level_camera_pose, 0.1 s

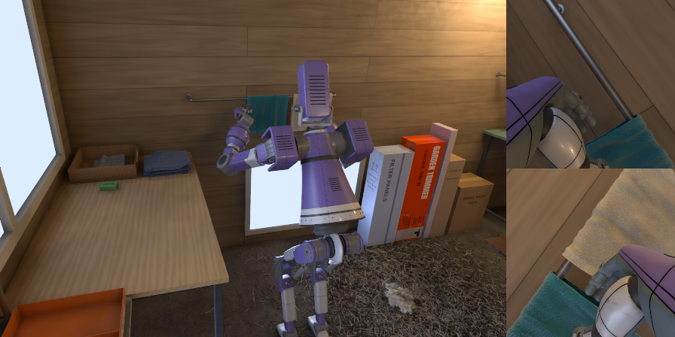R 274 511 2130, -88 3 47, 47 3 88, 43, tips 15 18 124, 21 76 125, 4 76 125, -12 76 121. L -26 511 2040, 48 4 88, 88 -3 -48, 44, tips 15 -17 124, 21 -76 125, 4 -76 126, -13 -76 122. Base. Camera 837, 1 40 92, 100 -2 0
R568628783412503547547503588043t500500500i500500500m500500500r500500500 L493628760548504588588497452044t500500500i500500500m500500500r500500500 B500500500

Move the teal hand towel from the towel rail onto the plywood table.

R565627787412502548548502588043 L495627767548502588588498452044
